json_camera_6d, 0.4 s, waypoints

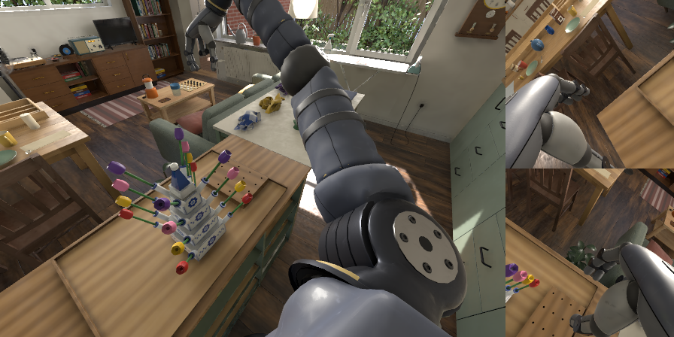R -145 -301 565, 4 86 51, -87 -23 44, 56, tips 15 11 125, 24 83 126, 6 83 125, -10 40 66, -21 39 60. L -553 153 201, 0 73 68, 72 48 -51, 96, tips 15 12 123, 21 -106 124, 4 -106 125, -13 -107 122, -28 -104 102. Base. Head -46 43. Camera 703, 0 -73 -68
{"right": {"position": [-0.145, -0.301, 0.565], "rotation": [-0.497, 0.455, -0.739, -0.867, -0.226, 0.445], "gripper": 0.056, "thumb": [0.015, 0.011, 0.125], "index": [0.024, 0.083, 0.126], "middle": [0.006, 0.083, 0.125], "ring": [-0.010, 0.040, 0.066], "little": [-0.021, 0.039, 0.060]}, "left": {"position": [-0.553, 0.153, 0.201], "rotation": [0.697, -0.489, 0.524, 0.717, 0.476, -0.509], "gripper": 0.096, "thumb": [0.015, 0.012, 0.123], "index": [0.021, -0.106, 0.124], "middle": [0.004, -0.106, 0.125], "ring": [-0.013, -0.107, 0.122], "little": [-0.028, -0.104, 0.102]}, "base": [0.000, 0.000, 0.000], "head": [-0.800, 0.751]}

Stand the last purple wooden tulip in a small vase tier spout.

{"done": true}
